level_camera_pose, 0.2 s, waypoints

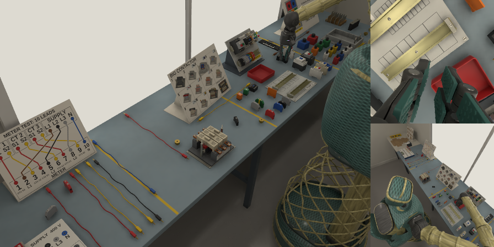R 588 1102 1831, -1 100 0, -99 -1 15, 19. Base. Camera 1298, 0 67 74, 100 0 0
R647775708499600500401499515019 B500500500

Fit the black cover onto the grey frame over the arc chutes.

R647774709499600500401499515059
